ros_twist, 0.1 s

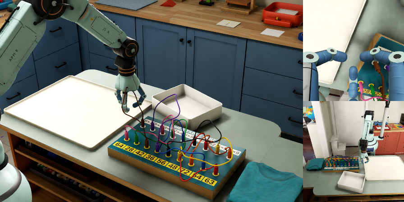R 493 -140 886, 1 0 -100, -13 -99 0, 28, tips 0 -22 132, 19 11 133, -19 10 133. Base. Camera -552 -984 1669, 71 50 -49, 57 -82 -2

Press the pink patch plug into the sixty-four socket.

twist: {linear: {x: 0.000, y: 0.000, z: 0.000}, angular: {x: 0.00, y: 0.00, z: 0.00}}
gripper: {position: 0.028}
thumb: {thumb_x: 0.000, thumb_y: 0.000, thumb_z: 0.000}
index: {index_x: 0.000, index_y: 0.000, index_z: 0.000}
middle: {middle_x: 0.000, middle_y: 0.000, middle_z: 0.000}
cmd_vel: {linear: {x: 0.000, y: 0.000}, angular: {z: 0.00}}
